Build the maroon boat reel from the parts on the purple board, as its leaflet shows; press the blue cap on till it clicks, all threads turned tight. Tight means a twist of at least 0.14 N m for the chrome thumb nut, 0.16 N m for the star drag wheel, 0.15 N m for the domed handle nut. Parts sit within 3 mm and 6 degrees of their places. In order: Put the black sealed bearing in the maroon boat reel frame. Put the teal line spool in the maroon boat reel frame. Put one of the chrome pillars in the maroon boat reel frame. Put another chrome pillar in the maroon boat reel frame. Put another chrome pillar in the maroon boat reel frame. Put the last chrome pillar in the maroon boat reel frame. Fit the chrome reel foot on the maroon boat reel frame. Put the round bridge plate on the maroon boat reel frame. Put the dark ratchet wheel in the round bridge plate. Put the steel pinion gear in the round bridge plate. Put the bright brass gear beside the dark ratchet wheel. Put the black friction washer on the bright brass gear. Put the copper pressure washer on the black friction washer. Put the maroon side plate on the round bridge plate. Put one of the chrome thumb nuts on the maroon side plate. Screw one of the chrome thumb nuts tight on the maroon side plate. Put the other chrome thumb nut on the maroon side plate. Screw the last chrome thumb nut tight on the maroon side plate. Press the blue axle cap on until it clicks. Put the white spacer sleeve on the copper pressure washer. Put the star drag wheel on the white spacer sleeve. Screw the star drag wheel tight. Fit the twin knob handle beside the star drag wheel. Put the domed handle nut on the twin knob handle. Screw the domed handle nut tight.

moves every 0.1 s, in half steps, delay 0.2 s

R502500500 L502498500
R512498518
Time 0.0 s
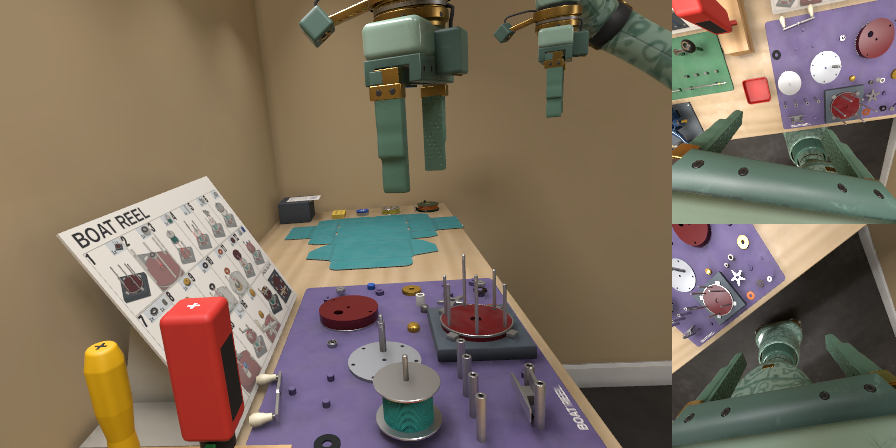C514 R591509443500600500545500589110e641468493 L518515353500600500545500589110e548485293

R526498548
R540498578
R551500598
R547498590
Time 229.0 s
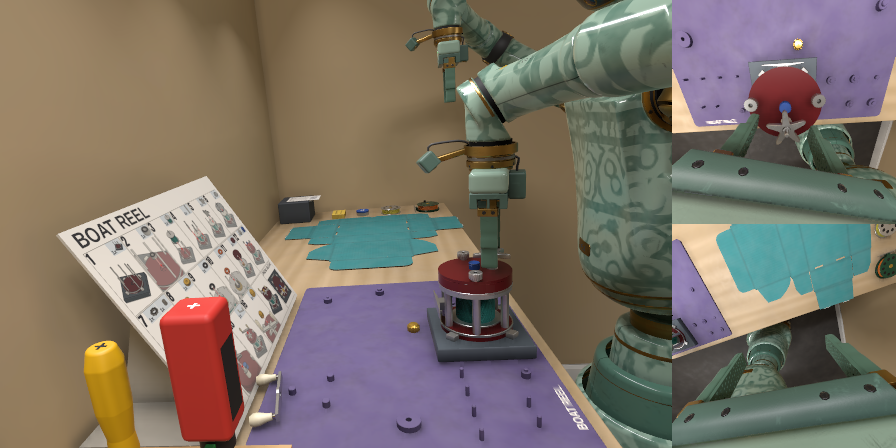C514 R569499529500600500519500598110e617466579 L551554403499600500533500594068e574488335

L500498498500500500468
hold
hold
hold
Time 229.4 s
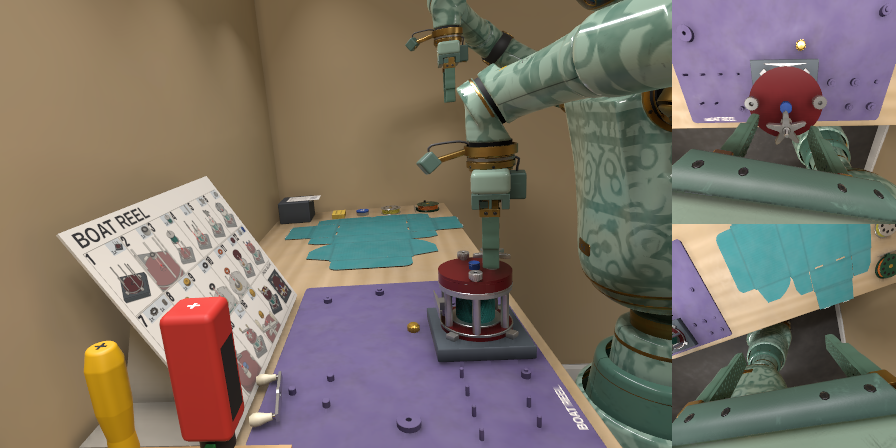C514 R569499529500600500519500598110e617466579 L551554403500600500532500595051e574488335

L500500500500510500500
L500498500500550500500
L498498502500594500500
L498498502500616500500e496506502
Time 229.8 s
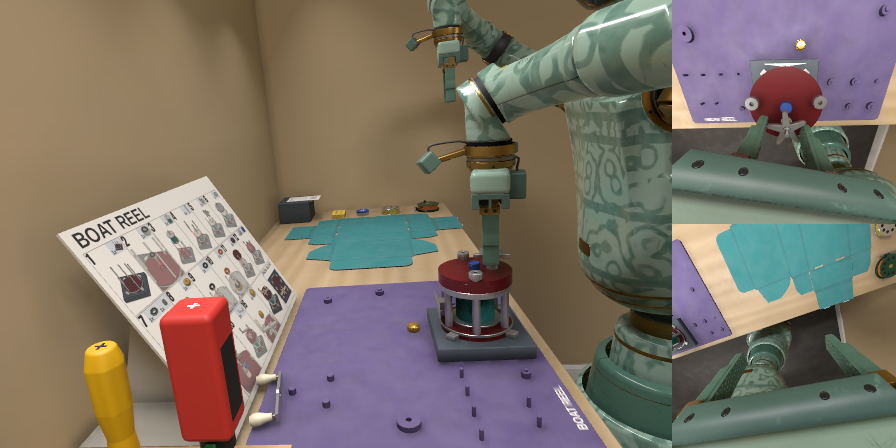C514 R569499529500600500519500598110e617466579 L551554403500600500539500592045e574489335

L498498504500620502500
L500498504500620502500
L500498504500620502500
L500498504500620502500
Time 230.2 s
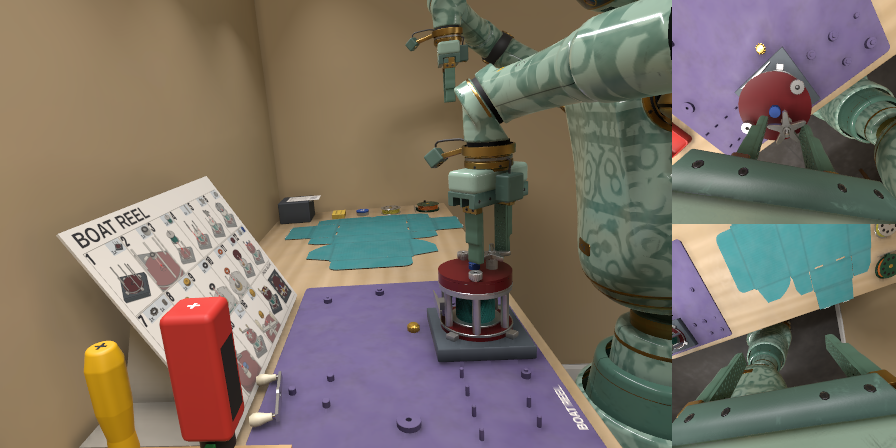C514 R569499529500600500519500598110e617466579 L550554403500600500594500533045e573491335

L502498504500620502500
L502498502500620502500
L502498502502620502500e502508496
L502498502502620502500
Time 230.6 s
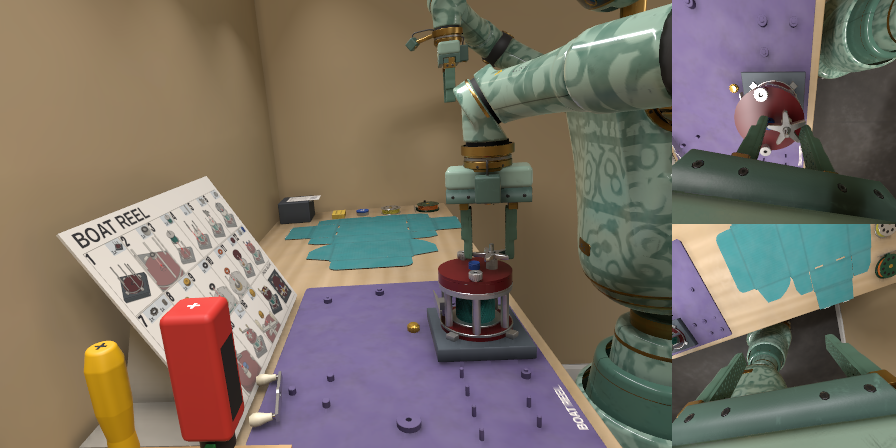C514 R569499529500600500519500598110e617466579 L551554404500600500591500458045e572494336

L502498502502620502500
L502498500502620502500
L502498500502620502500
L502498500502620502500
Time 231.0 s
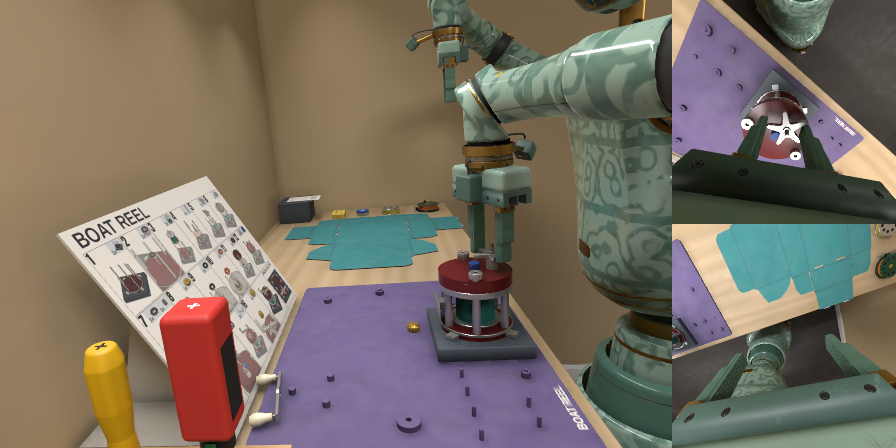C514 R569499529500600500519500598110e617466579 L551554404500600500514500401045e572497335

L502498500502620502500
L502498498502620502500e506508496
L502498498502612500500
L500498500502570500500
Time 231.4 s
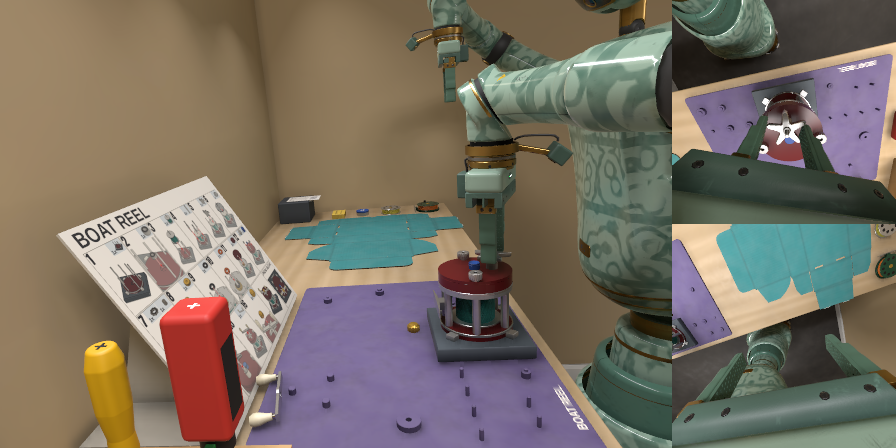C514 R569499529500600500519500598110e616466579 L552554404500600500441500419045e572499335

L500498502502526500500
hold
hold
L500498502500534500500
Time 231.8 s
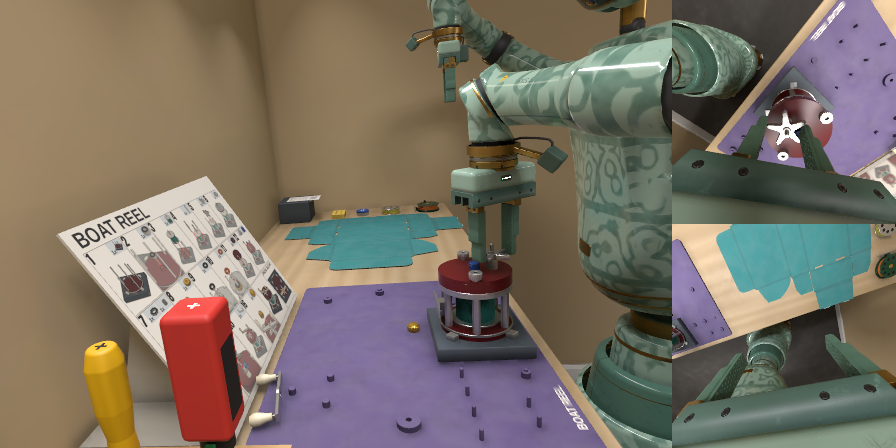C514 R569499529500600500519500598110e617466579 L552554404500600500408500460045e573500335

L500498500500562500500
L500498502502548500500
L500498502502520500500
hold
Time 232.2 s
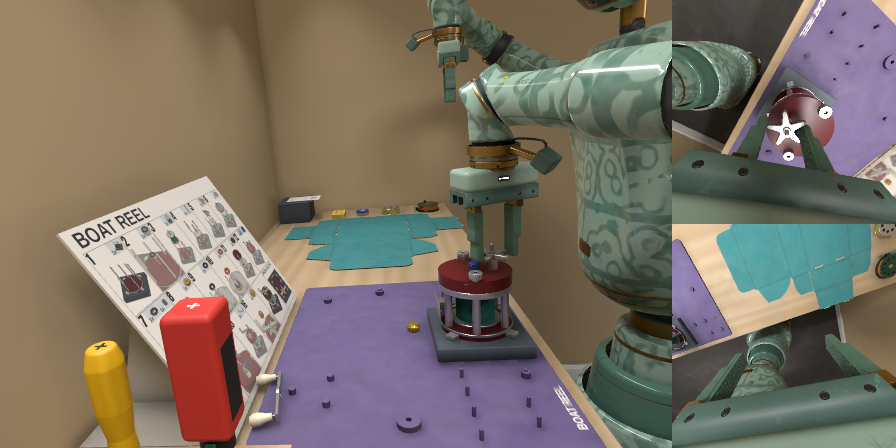C514 R569499529500600500519500598110e617466579 L552554403500600500402500481045e573501335

hold
L500498506500502502523
hold
L502500504502502500500
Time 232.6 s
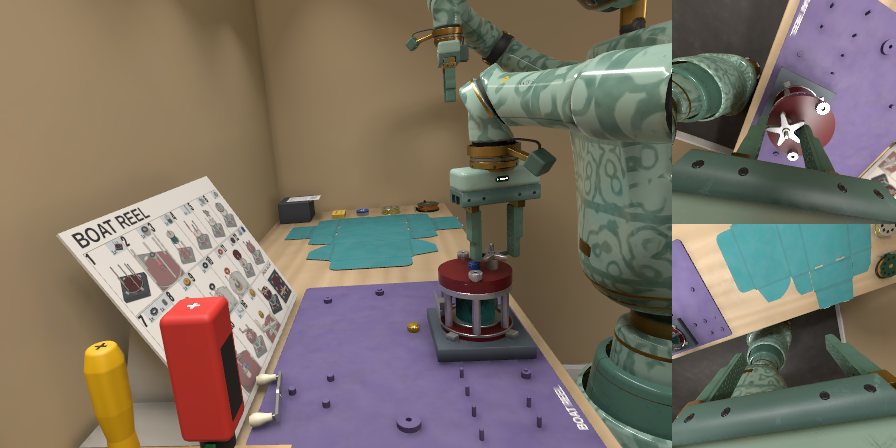C514 R569499529500600500519500598110e617466579 L552554403500600500401500488047e573501334

hold
L502496498
L500474498500498500500
L496452498500492500500
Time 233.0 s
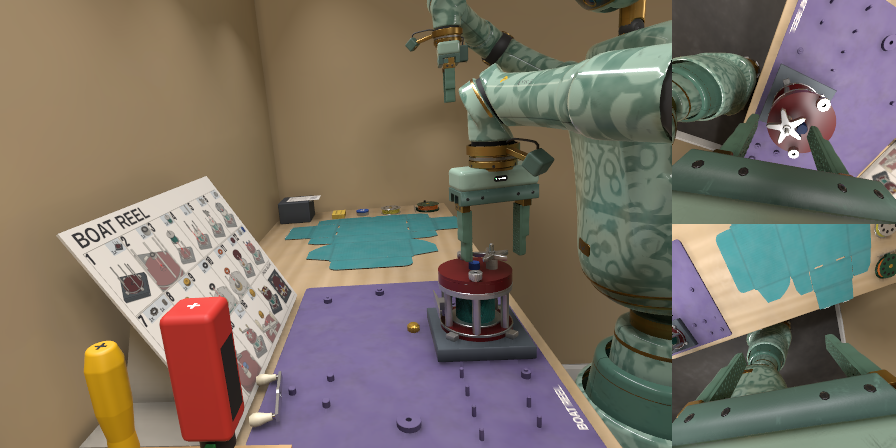C514 R569499529500600500519500598110e617466579 L552554404500600501401500489068e573501334

L485448491500472502500
L471460484500448502461
L457474479500426504500
L448484474500410504500
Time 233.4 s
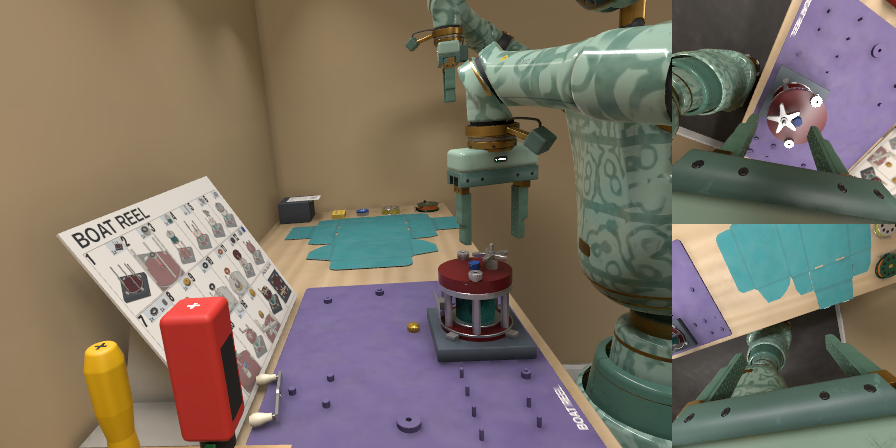C514 R569499529500600500519500598110e617466579 L550545402498600501403499475068e574497334

L444492472502402506500e506484496
L442498472504398506500
L442502472505398508500
L442508472505400508500
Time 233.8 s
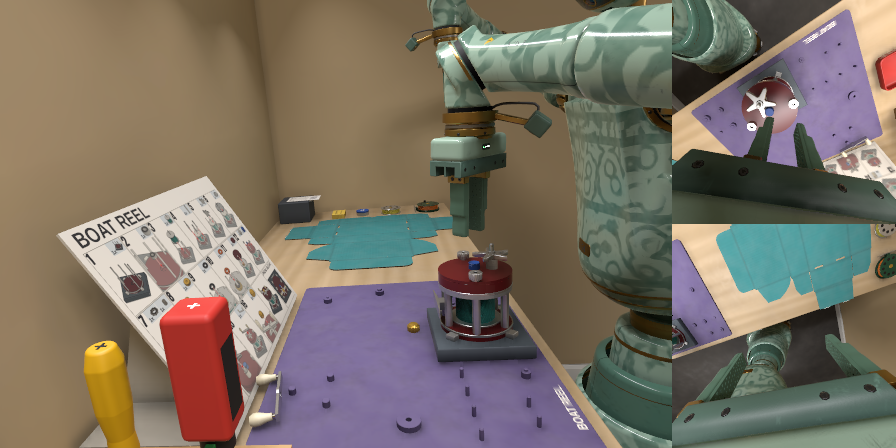C514 R569499529500600500519500598110e617466579 L539543397495600500439497421029e575494333

L442510472505400508500
L442512472508400507500
L442514472510400507500
L440516471509400509500
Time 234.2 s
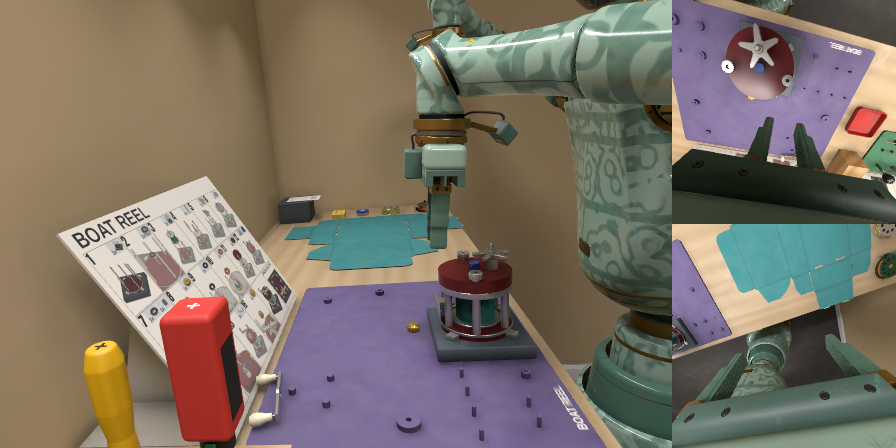C514 R569499529500600500519500598110e617466579 L528544392491600499500499400029e575494334

L440518471509398509500
L442520472511400509500e489494509
L442520472513400509500
L440522471515400511500
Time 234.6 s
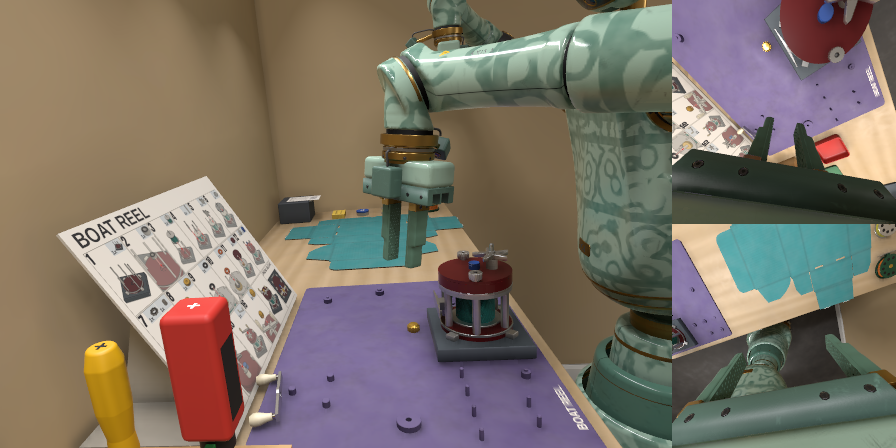C514 R569499529500600500519500598110e617466579 L515547385487599498568507427029e573495335

L440526473515400511500
L440528471517402509500
L440528471517402509500
L438530471519400509500
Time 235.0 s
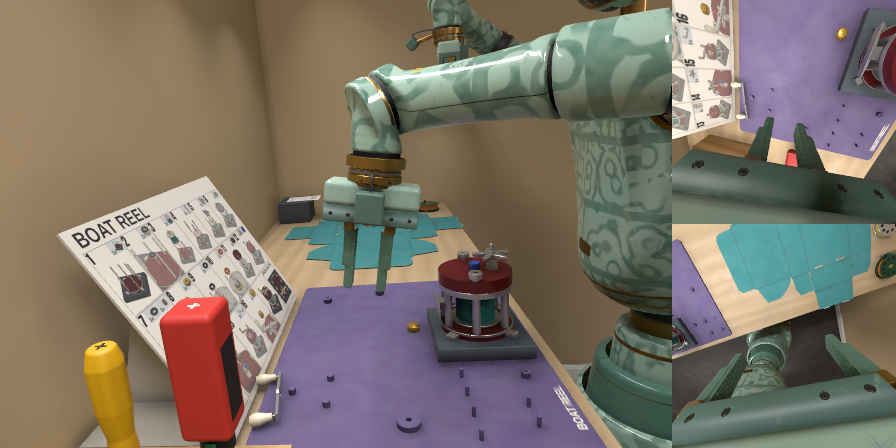C514 R569499529500600500519500598110e617466579 L503553379483598497598517493029e570495338

L438532473519400511500e474506524
L438538473521402512500e474506526
L436542473523404512500
L436546473523404512500
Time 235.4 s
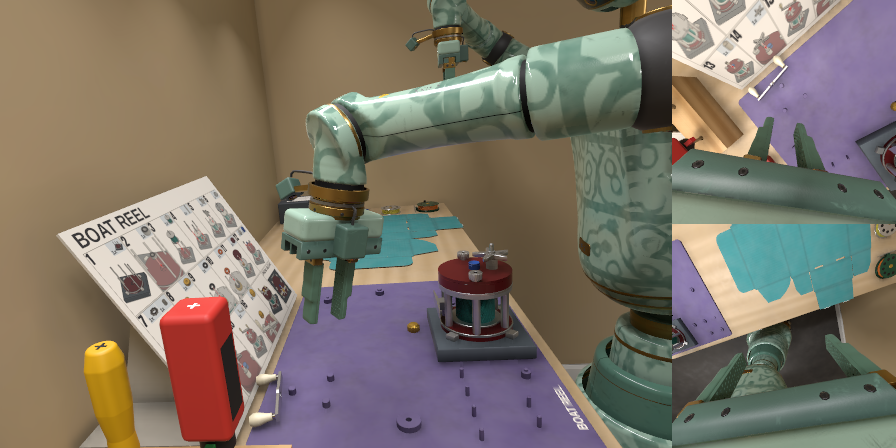C514 R569499529500600500519500598110e617466579 L489559373479598496576519563029e565497342

L440552473521412510500
L446556478519428509500
L459550485512452507500
L475540492506474504500
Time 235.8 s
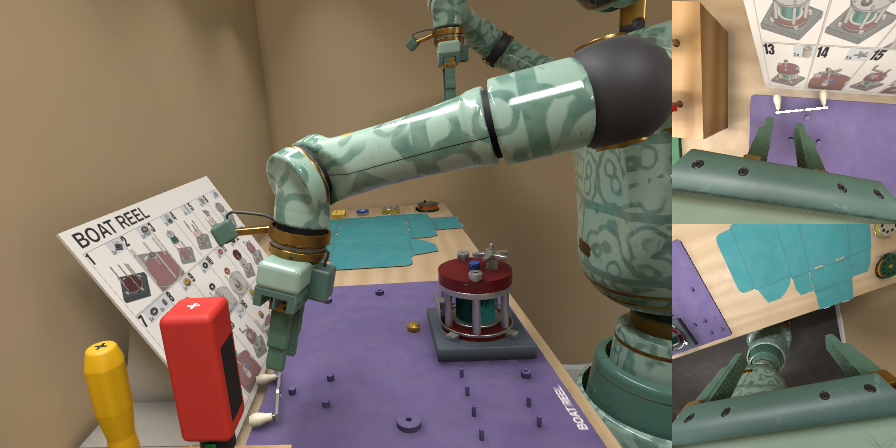C514 R569499529500600500519500598110e617466579 L476569366475597496516509598029e558501350

L488522499504490504500
L498508502502498502500
hold
hold
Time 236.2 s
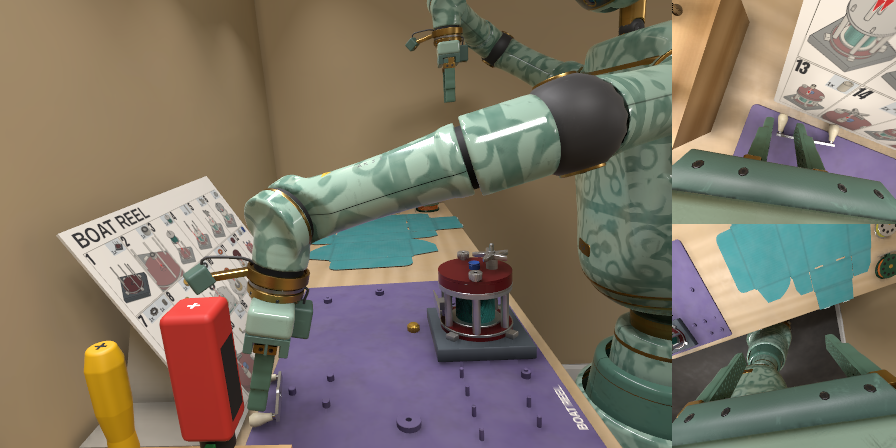C514 R569499529500600500519500598110e617466579 L470577364472596495491502600029e554506356

hold
hold
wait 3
L496518498498500502500
L490536495
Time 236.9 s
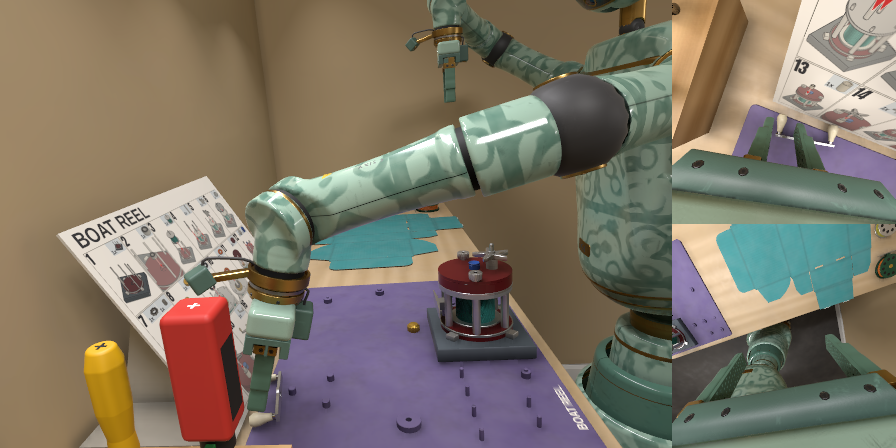C514 R569499529500600500519500598110e617466579 L470577364472596496492502600029e554506356

L490536497
L494524498
L498510500
L500504498500498502479
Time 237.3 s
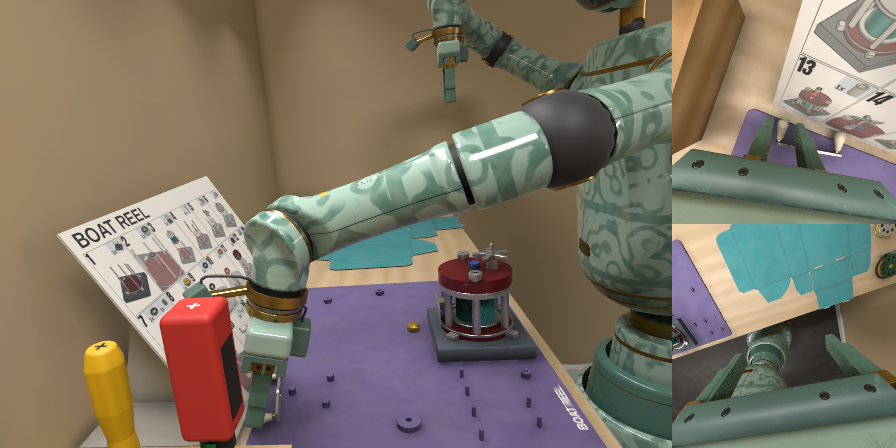C514 R569499529500600500519500598110e617466579 L468584364472596495492503600029e552511360

hold
hold
hold
L500494500
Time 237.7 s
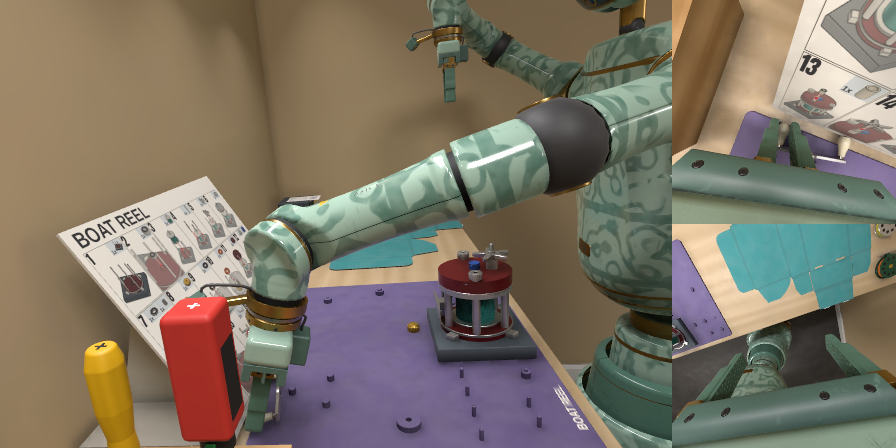C514 R569499529500600500519500598110e617466579 L468585363471596494491503600014e552511360

L502478500
L502460502500502498500e505472492
L507452509498510498500
L513456519498522494500
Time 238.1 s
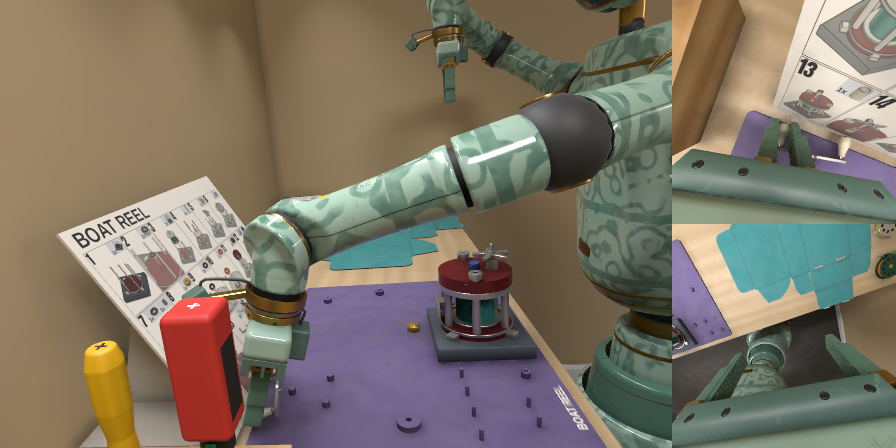C514 R569499529500600500519500598110e617466579 L468582363471596494491503600014e553510359

L523474538497546490500
L532492555497570486500
L539502571499588486500
L542502577503598488500
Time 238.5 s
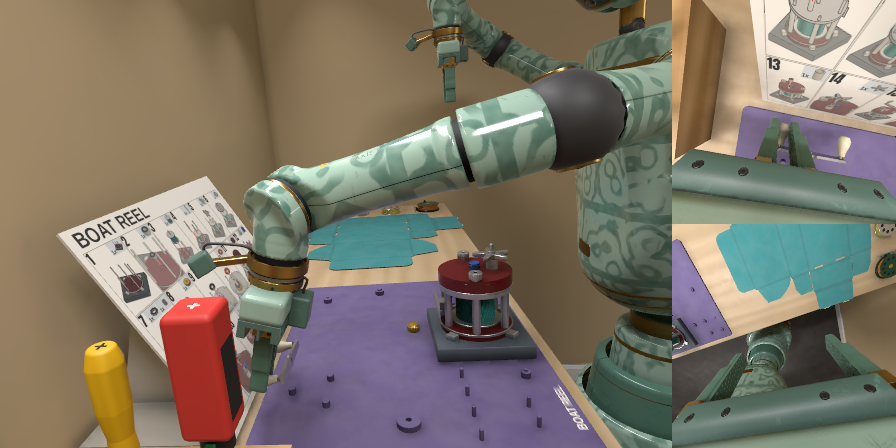C514 R569499529500600500519500598110e617466579 L471575369475597499516505599014e554505357

L544502582507600492500e498506502
L546502582508602495500
L544500582512600499500
L542502577514596501500
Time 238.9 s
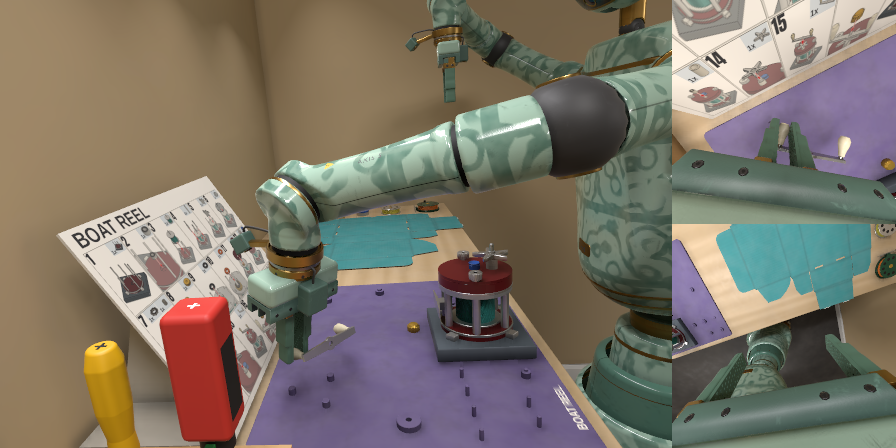C514 R569499529500600500519500598110e617466579 L480576385488598514577500564014e554507356

L535506565514582503500
L528510550514562505500
L518522531510538503500
L511530515506520502500
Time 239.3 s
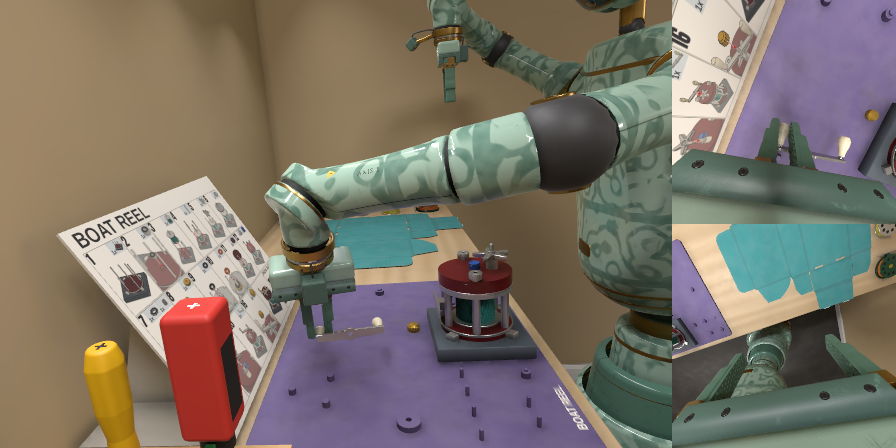C514 R569499529500600500519500598110e617466579 L488577401501596528600499500014e553511358

L504522506
hold
hold
L502498498
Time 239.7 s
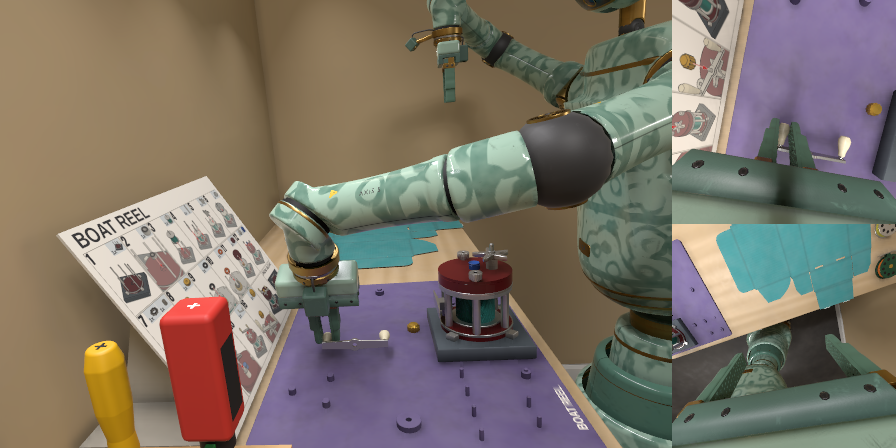C514 R569499529500600500519500598110e617466579 L489581404502595531600500491014e553514359

L502500498
L502508500
L500516500
L500516500
L500510500
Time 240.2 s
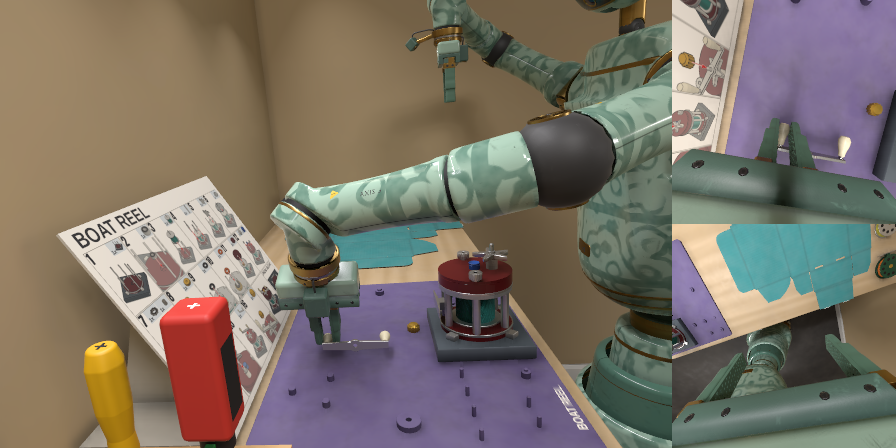C514 R569499529500600500519500598110e617466579 L490583404502595531600500491014e553515360

L502504500
L502502500500500500515
hold
hold
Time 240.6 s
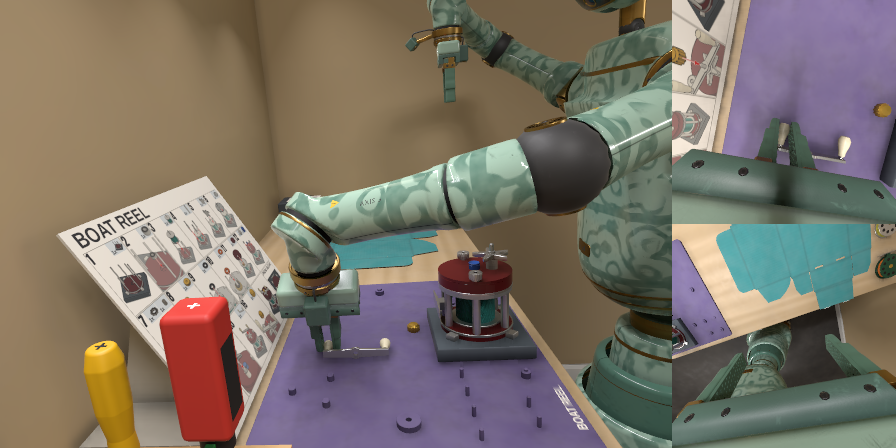C514 R569499529500600500519500598110e617466579 L489585404502595531600500491014e553516360

hold
L500494498
L501476492e498480494
L501456486496500500500
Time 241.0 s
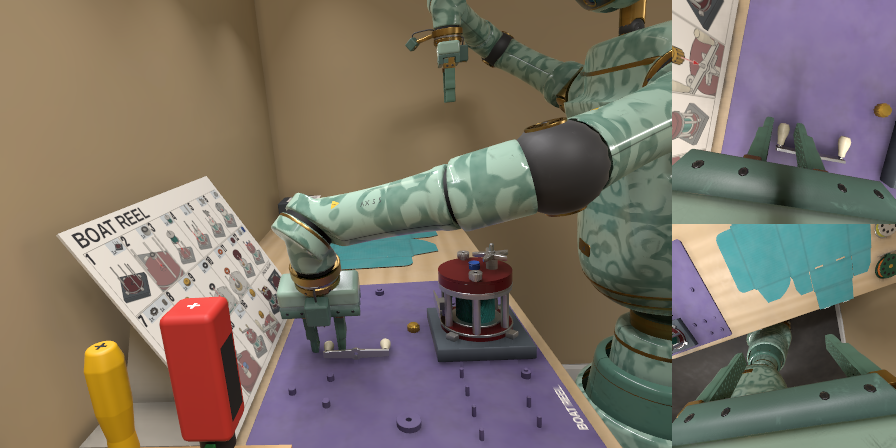C514 R569499529500600500519500598110e617466579 L489585404502595531600500491029e553516360

L505456490484500501500
L510472499468500502540
L519486509444502504540
L527494516421502506540
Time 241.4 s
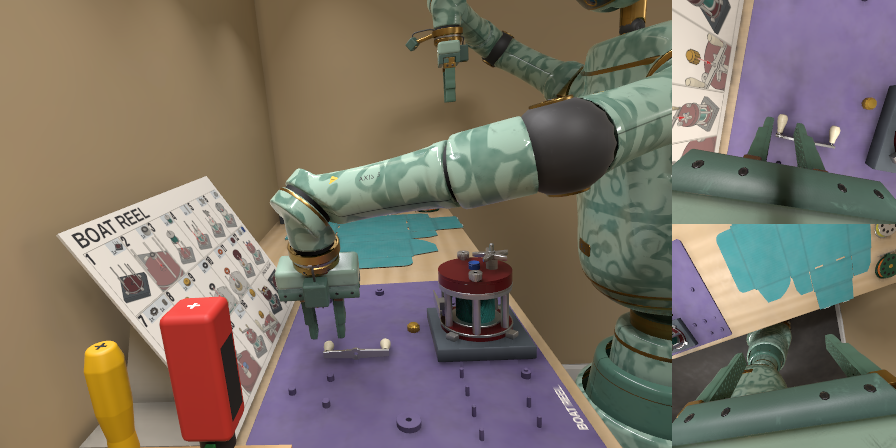C514 R569499529500600500519500598110e617466579 L490578402502597523600500491031e553511359

L531500520409502509540
L531500518405500509500
L529502514409500509500
L525502512419502508500
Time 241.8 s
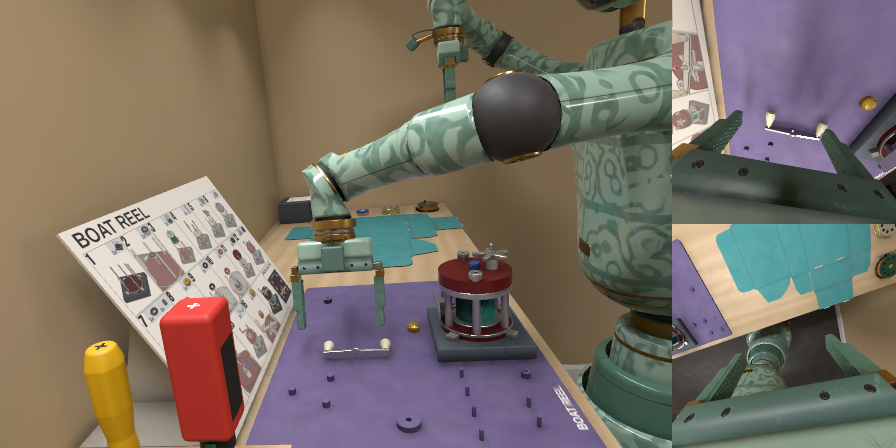C514 R569499529500600500519500598110e617466579 L496577405497591460600499491110e545503378

L518504505439502505500
L512506499462500505500
L508506497482500503500
hold
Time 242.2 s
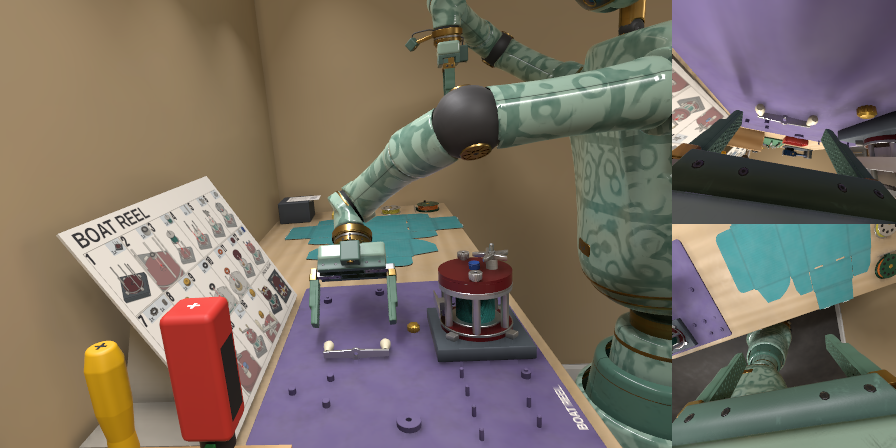C514 R569499529500600500519500598110e617466579 L500578407493566426600499491110e543505397

hold
L500500500
hold
hold
hold
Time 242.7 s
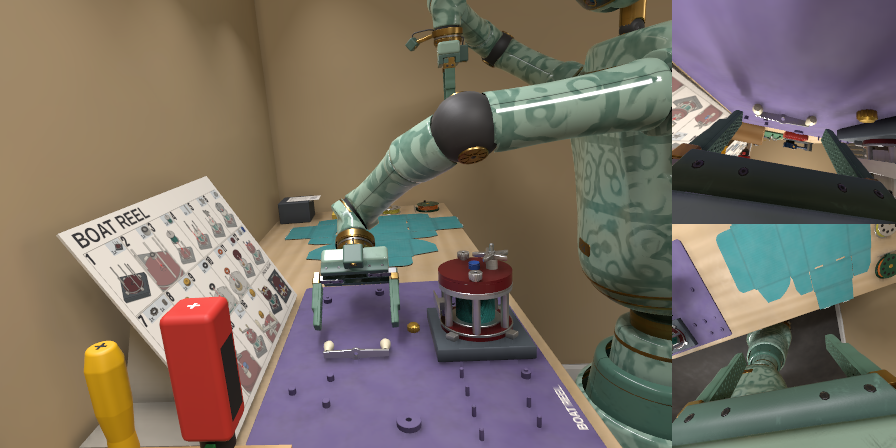C514 R569499529500600500519500598110e617466579 L500578407493563422600500490110e543507401

hold
hold
L502500498
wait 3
L499512484
L498524470502498498500
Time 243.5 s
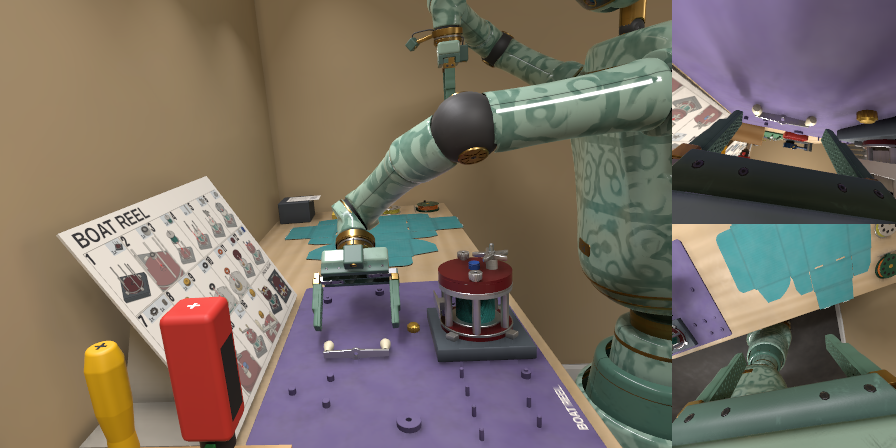C514 R569499529500600500519500598110e617466579 L500579406493563422600500490110e543507401

L498526470504498498500
L498516478
L501508490
L502502498500500502480
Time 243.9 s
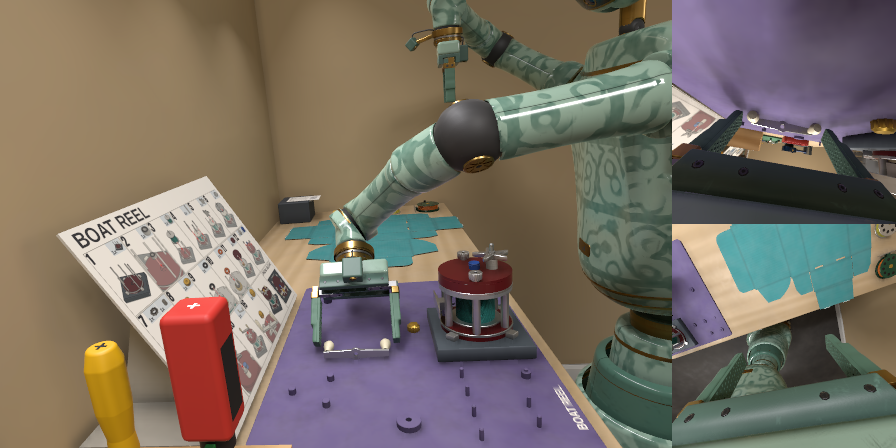C514 R569499529500600500519500598110e617466579 L500583401494564423600499491110e543509397

hold
L500498500
hold
L500496500
L502484500508500501500
L502470500518498501500
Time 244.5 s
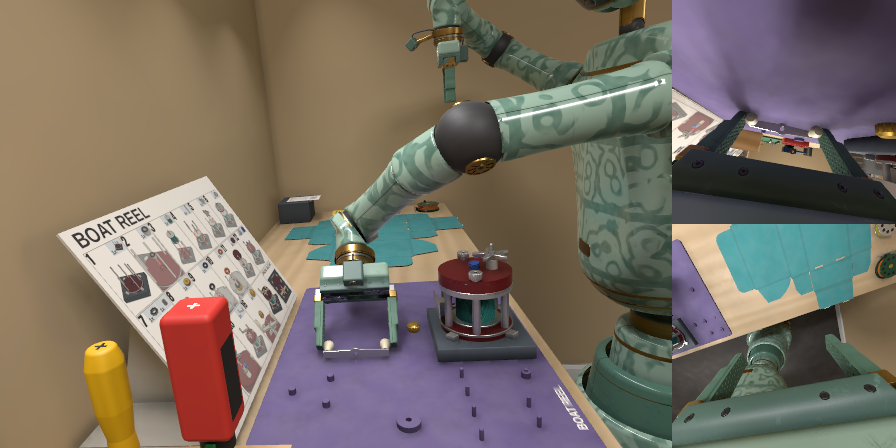C514 R569499529500600500519500598110e617466579 L500584401494564423600500491100e543510396

L500468498536494503500
L502476496552490502500
L502484496562488503500
L500488496564488505500
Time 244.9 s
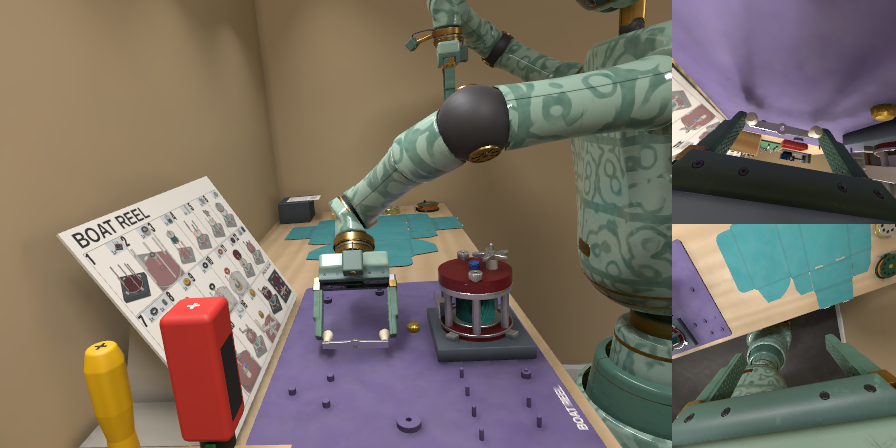C514 R569499529500600500519500598110e617466579 L500579401494574433600502493100e543504388

L500492498566488505500
L502496498568488505500
L502498498568488505500
L500500498568490505500
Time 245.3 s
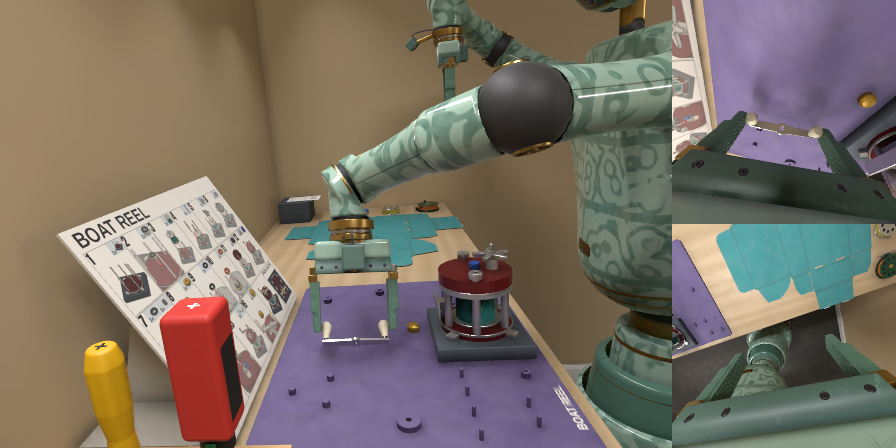C514 R569499529500600500519500598110e617466579 L500577400495596472600506504100e549502365

L500502500570490505500
L502502500570488505500
L500504498568488505500
L500504498564488507500
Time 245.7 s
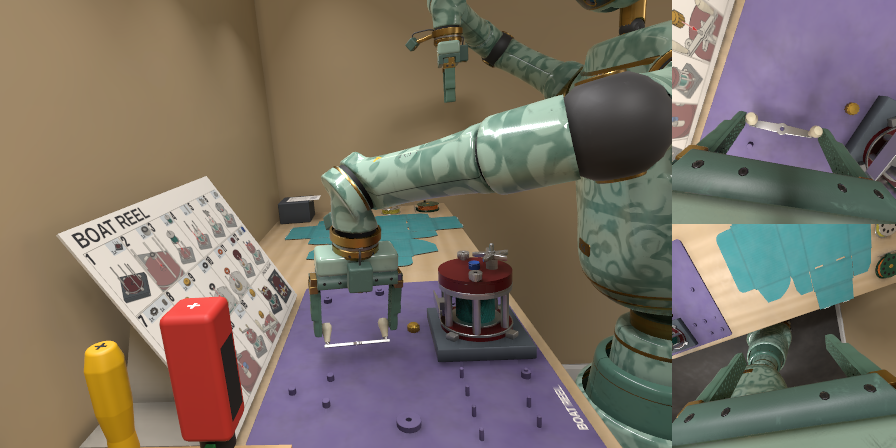C514 R569499529500600500519500598110e617466579 L500577400491596526599505516100e564510343

L500504498552490506500
L500502498538492503500
L500502498520496502500
L500500500508498501500
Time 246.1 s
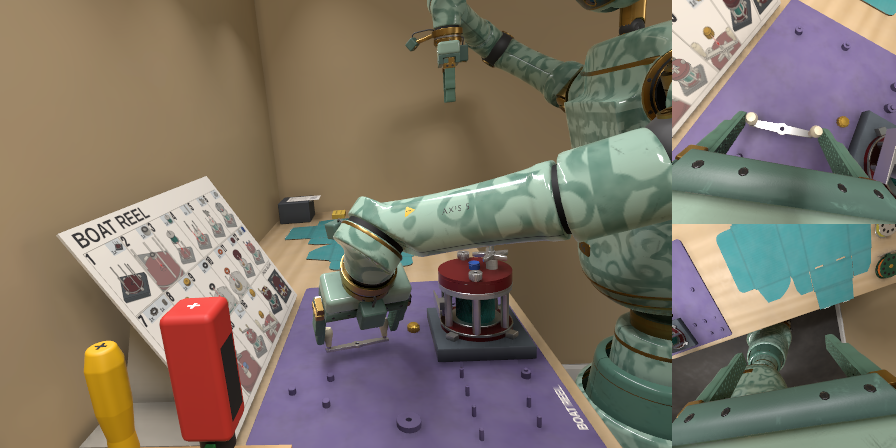C514 R569499529500600500519500598110e617466579 L500578400485580558597501524100e571515337

hold
hold
L502512498
L502522498e496502504
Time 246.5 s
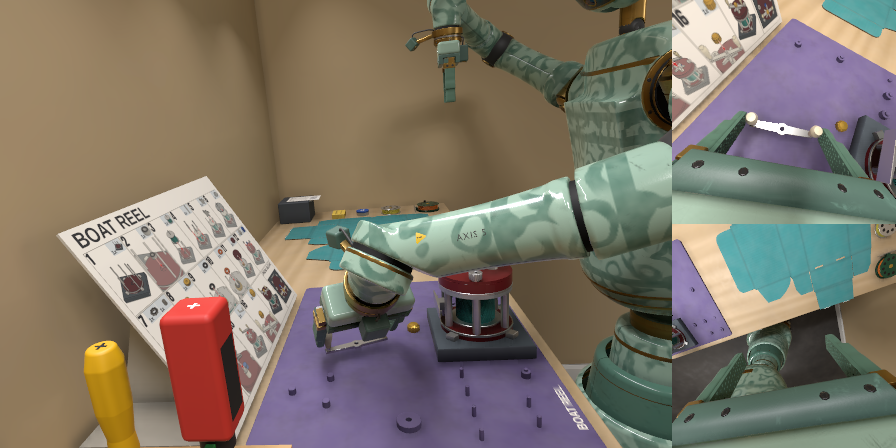C514 R569499529500600500519500598110e617466579 L500578400483574565597499526100e573517337

L500516500
L500504500500500500510
hold
hold
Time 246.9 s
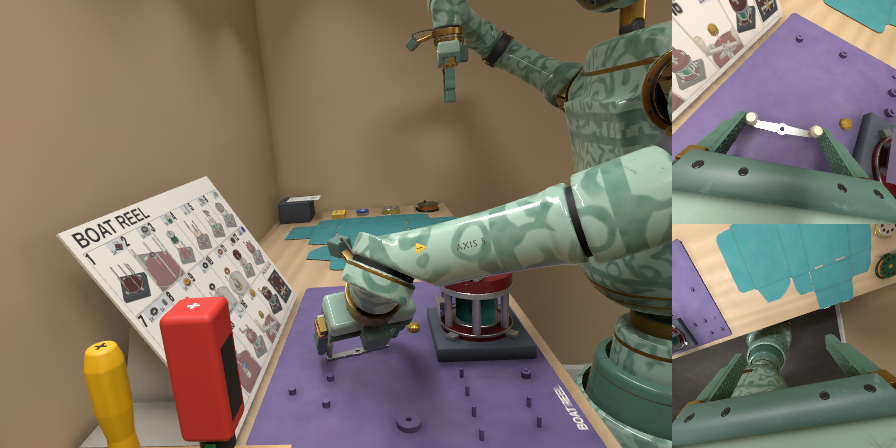C514 R569499529500600500519500598110e617466579 L500581399483574565597499526100e572517337

hold
L502496498
L505480486
L506466472498496498460
L506466474491484483460
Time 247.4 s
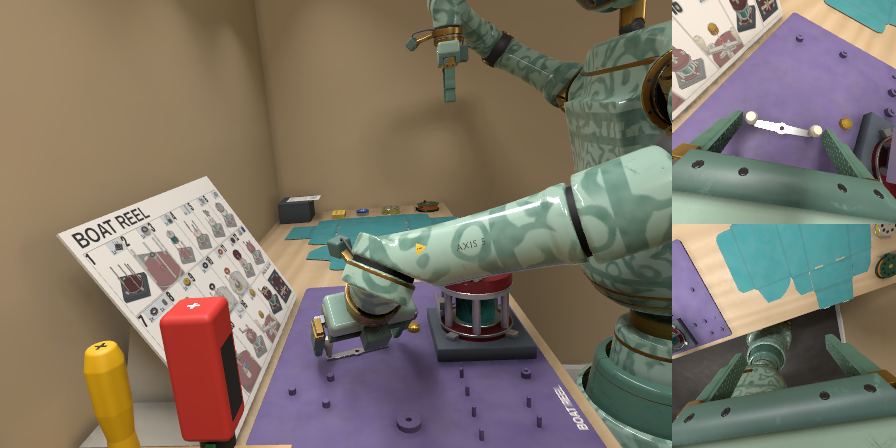C514 R569499529500600500519500598110e617466579 L500580399483574565597499526110e572517337

L505476488486466467460
L500486500479446454462
L500490506474432448500
L497494510470424448500
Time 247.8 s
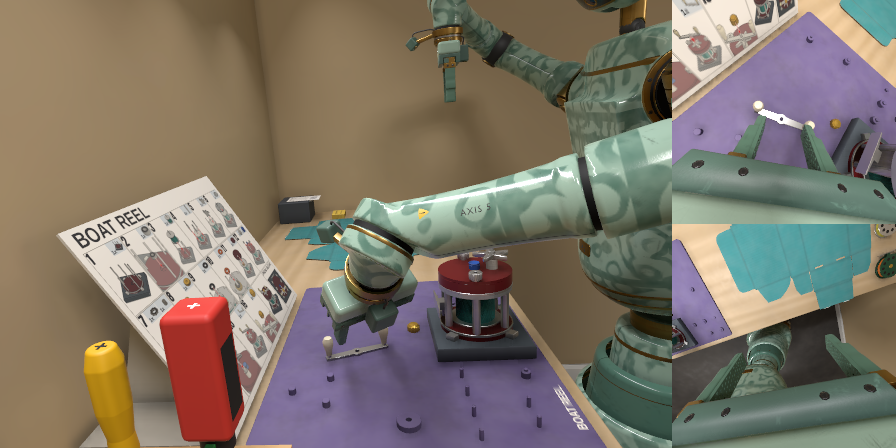C514 R569499529500600500519500598110e617466579 L501574395485581557589486543036e573512335

L497498512468418451500
L497500512465414459500e448462550
L497504512464412467500e450460556
L497508512466416475500
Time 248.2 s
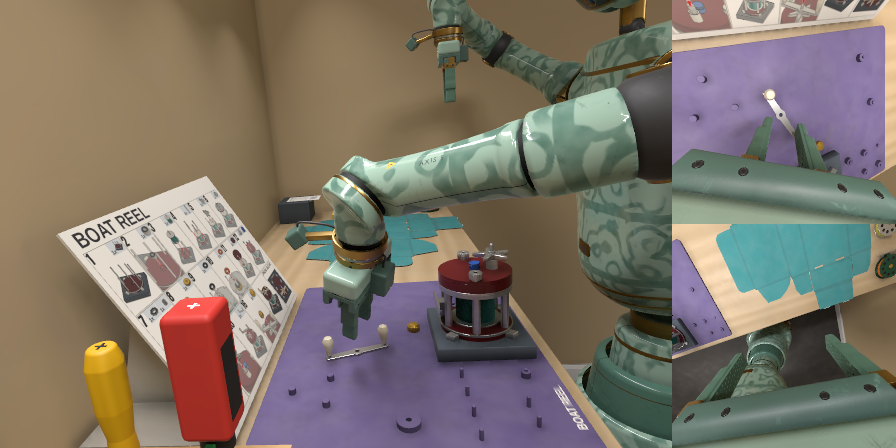C514 R569499529500600500519500598110e617466579 L500574397492595531543475587032e565506341

L499514512469426482500
L499520508477446488500
L500522506485466493500
L502514502492484497500
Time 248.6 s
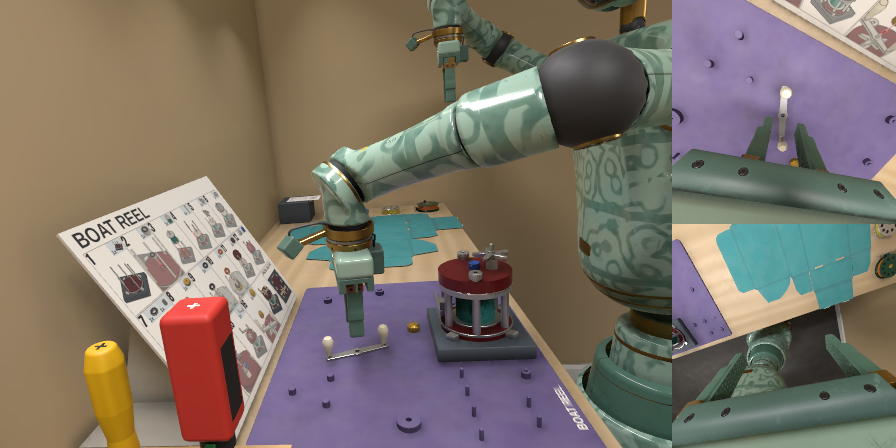C514 R569499529500600500519500598110e617466579 L500577400499600503482497598032e554499356

L502504500
hold
hold
L500500500500500500500
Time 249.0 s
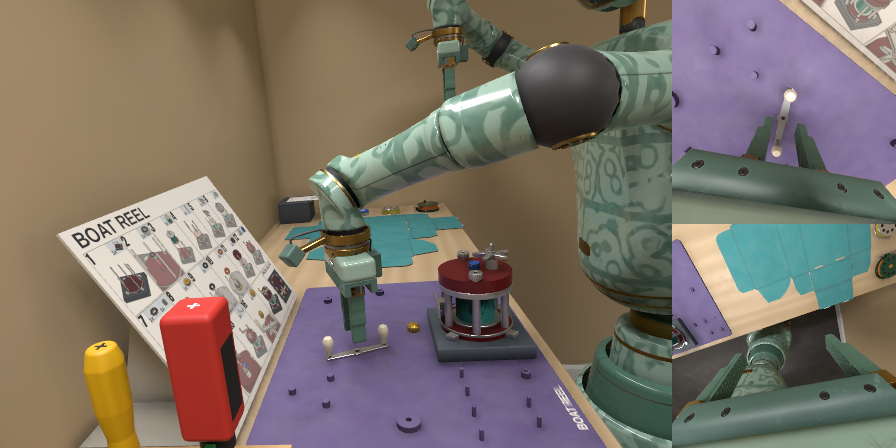C514 R569499529500600500519500598110e617466579 L500579400500600500475500597032e553500358

hold
L502510500
L502530498502498502500
L500538498
L500532498
L500520498
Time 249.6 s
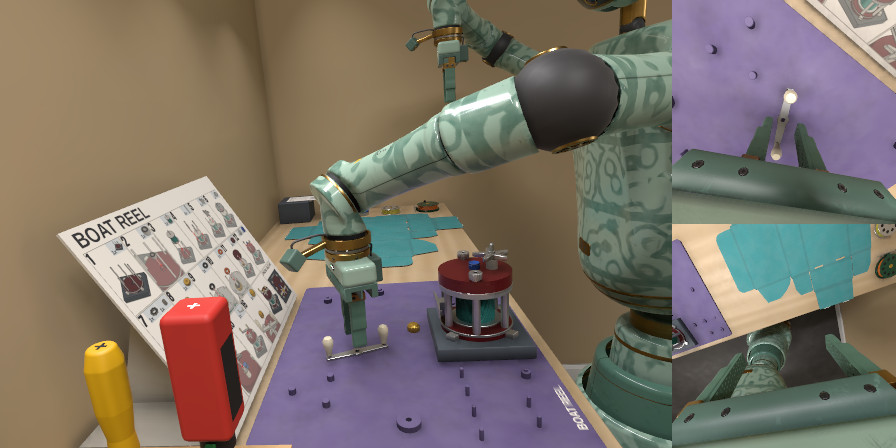C514 R569499529500600500519500598110e617466579 L500582400500600500475500597032e553501358

L502508500
L502504500500500500477
hold
hold
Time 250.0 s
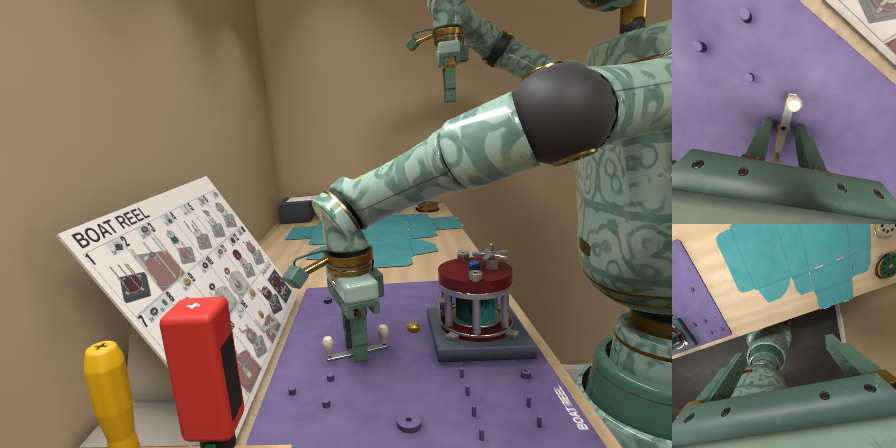C514 R569499529500600500519500598110e617466579 L500586399499600500474500597029e553504358

hold
L500488502
L502458502500502500500
L510424501500510500500
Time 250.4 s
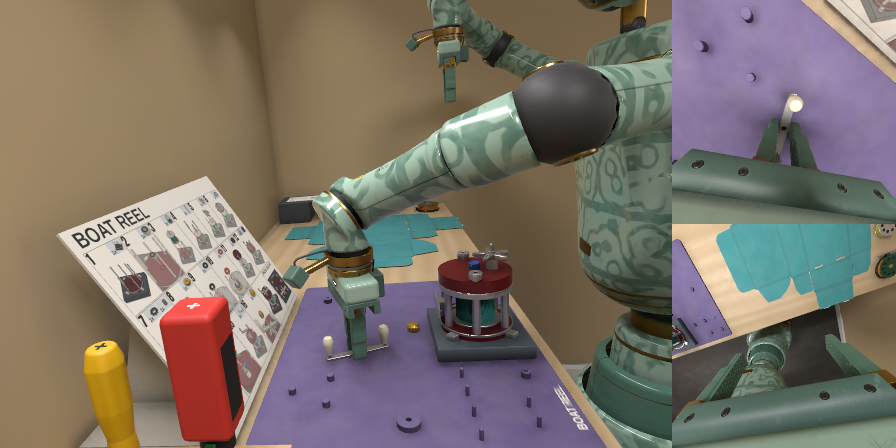C514 R569499529500600500519500598110e617466579 L500586399499600500474500597017e553504358

L522402500500522500500
L540396501500538500500e525446468
L558396502498558498500
L574406504498578498500
